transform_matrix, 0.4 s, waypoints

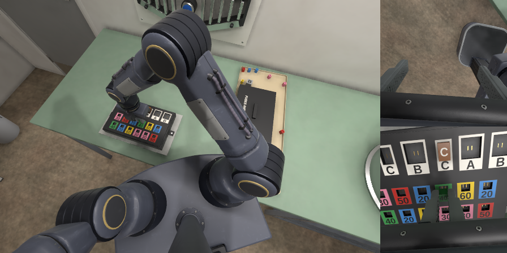R 399 108 80, 0 0 -100, -55 -83 0, 13. L 171 461 356, 0 0 -100, 10 -99 0, 110. Base. Head -15 66. Camera 29 -13 744, 39 -11 -91, -26 -97 0
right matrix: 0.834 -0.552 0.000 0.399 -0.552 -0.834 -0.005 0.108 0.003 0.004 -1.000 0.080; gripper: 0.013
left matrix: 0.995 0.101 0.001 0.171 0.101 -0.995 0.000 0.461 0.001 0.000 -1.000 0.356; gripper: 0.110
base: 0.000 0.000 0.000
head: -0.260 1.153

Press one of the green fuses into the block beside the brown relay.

right matrix: 0.834 -0.552 0.000 0.399 -0.552 -0.834 -0.005 0.108 0.003 0.004 -1.000 0.076; gripper: 0.000
left matrix: 0.995 0.101 0.001 0.172 0.101 -0.995 0.002 0.461 0.001 -0.001 -1.000 0.356
